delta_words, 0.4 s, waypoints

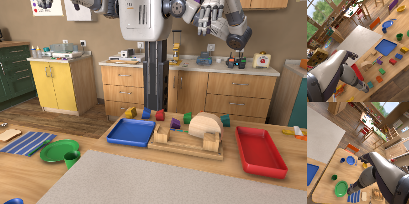R -299 -57 698, 0 100 0, -44 0 -90, 96, tips 15 -12 123, 21 106 124, 4 106 125, -13 107 122, -28 104 102. L 198 24 761, 0 100 0, 44 0 90, 96, tips 15 12 123, 24 -105 124, 6 -106 125, -10 -40 66, -21 -39 60. Base. Camera 400, 0 38 92, 100 0 0

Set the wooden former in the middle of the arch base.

R right 1 tipaway 0 L right 1 tipaway 0t500500500i499500500m500500500r500500501l500500501 B479615375
